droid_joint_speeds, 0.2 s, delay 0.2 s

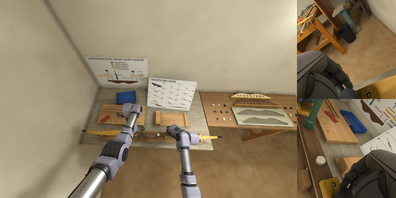R joints -2 -5 96 19 -65 -43, 440 -173 115, 0 0 -100, 79 61 0, 27, tips 15 26 124, 22 68 125, 5 68 125, -11 40 66, -27 37 59. L joints 40 -13 30 3 -105 -159, 455 136 115, 0 0 -100, 99 16 0, 28, tips 15 -25 124, 22 -68 125, 5 -68 125, -11 -40 66, -27 -38 60. Torso joints 719. Base. Head 0 58. Camera 229 0 968, 53 0 -85, 0 -100 0

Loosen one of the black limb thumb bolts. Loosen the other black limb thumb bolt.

[0.51, 0.29, -0.44, 0.88, -1.04, -1.69, 0.92, 0.000, 0.026, -0.017, 0.000, -0.021, -0.007, 0.000, -0.017, -0.008, 0.000, 0.000, -0.009, 0.000, 0.000, 0.000, -0.51, 0.30, 1.16, 1.08, 0.00, 1.74, 0.92, 0.013, -0.102, -0.051, 0.000, 0.058, -0.021, 0.000, 0.050, -0.022, 0.000, 0.000, -0.005, 0.000, 0.000, -0.007, 0.000, 0.000, 0.000, 0.00, 0.00, 0.00]
